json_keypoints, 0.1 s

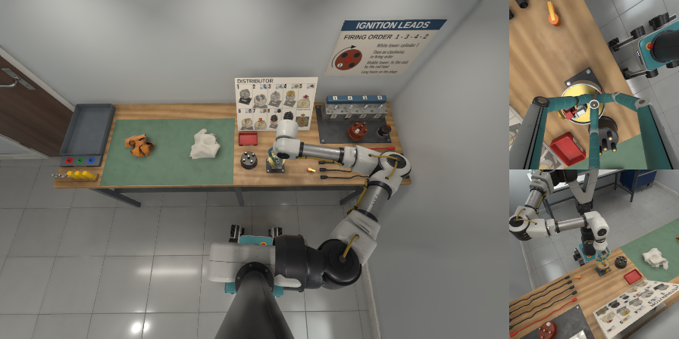R 474 -88 919, 0 3 -100, -55 83 2, 10, tips 0 -11 198, 9 6 198, -11 7 199. Base. Camera 40 -4 1922, 36 3 -93, 6 -100 0
{"arm": {"points": [473.0, -91.0, 1038.9, 482.1, -100.7, 918.7, 465.2, -75.3, 919.3], "thumb": [0.0, -11.0, 198.1], "index": [9.2, 6.1, 198.5], "middle": [-11.0, 6.7, 198.5]}, "base": [0.0, 0.0, 0.000]}

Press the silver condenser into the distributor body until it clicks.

{"arm": {"points": [473.0, -91.1, 1036.7, 485.4, -105.9, 916.4, 461.7, -70.2, 917.2], "thumb": [0.0, 10.8, 189.2], "index": [-18.5, -10.8, 183.7], "middle": [18.0, -11.2, 183.7]}, "base": [0.0, -0.1, 0.000]}
